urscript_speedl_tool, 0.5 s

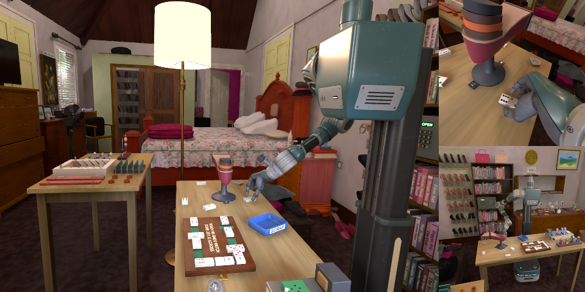R 147 394 1052, -37 92 -13, -39 -2 92, 21, tips 15 21 124, 15 72 126, 6 43 74, -10 40 66, -21 39 59. Base. Camera 1217, 1 17 99, 100 -3 0

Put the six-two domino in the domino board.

speedl(in_tool([-0.003, 0.000, 0.008, 0.00, 0.00, 0.00]), a=5)
rq_move(226)
set_thumb([-0.001, 0.013, 0.000])
set_index([0.000, -0.017, 0.000])
set_middle([-0.001, 0.000, 0.002])
set_ring([0.000, 0.000, 0.002])
set_little([0.000, 0.000, 0.001])
set_base([0.000, 0.000, 0.000])
